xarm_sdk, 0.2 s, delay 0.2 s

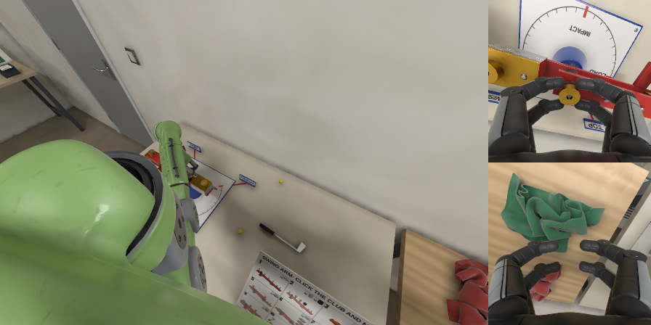R 227 -644 195, 0 0 -100, -31 95 0, 28, tips 18 -22 130, 18 22 130, -18 22 130, -18 -22 130. L 359 509 164, -1 0 -100, -25 97 0, 14, tips 18 15 131, 18 -15 131, -18 -15 130, -18 15 131. Base. Camera 96 37 851, 52 31 -79, 51 -86 0
right.set_servo_cartesian([226.8, -644.1, 195.1, 180.0, 0.1, -161.7])
right.set_gripper_position(190)
right.move_thumb(18.4, -22.3, 130.3)
right.move_index(18.4, 21.9, 130.4)
right.move_middle(-18.4, 21.6, 130.3)
right.move_ring(-18.4, -22.1, 130.4)
left.set_servo_cartesian([359.1, 508.6, 164.2, 179.9, -0.3, -165.7])
left.set_gripper_position(93)
left.move_thumb(18.3, 15.0, 130.6)
left.move_index(18.4, -14.8, 130.7)
left.move_middle(-18.4, -15.5, 130.2)
left.move_ring(-18.4, 15.2, 130.7)
base.move(0.0, 0.0, 0.0)

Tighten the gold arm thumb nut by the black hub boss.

right.set_servo_cartesian([226.9, -644.0, 195.2, 179.9, 0.1, -161.7])
right.set_gripper_position(191)
right.move_index(18.4, 22.5, 130.5)
right.move_middle(-18.4, 21.6, 130.8)
right.move_ring(-18.4, -22.4, 130.8)
left.set_servo_cartesian([359.0, 508.5, 164.4, 179.7, -0.3, -116.5])
left.set_gripper_position(92)
left.move_thumb(18.1, 15.0, 130.1)
left.move_index(18.4, -14.7, 130.8)
left.move_middle(-18.4, -15.4, 130.3)
base.move(-0.1, 0.0, 0.0)
